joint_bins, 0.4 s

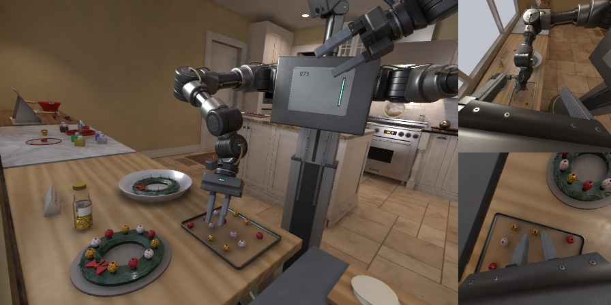R joints 83 23 -111 96 -48 -35 -38, 602 -132 56, 49 12 -86, 23 -97 0, 25. L joints 95 39 -58 111 -63 30 -107, 465 64 477, -7 -83 -56, -95 23 -22, 110. Torso joints 777. Camera 1078 147 389, -85 -46 -25, -49 87 9

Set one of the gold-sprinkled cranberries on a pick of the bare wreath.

122 124 126 114 138 131 117 59 128 128 128 127 128 128 128 255 128
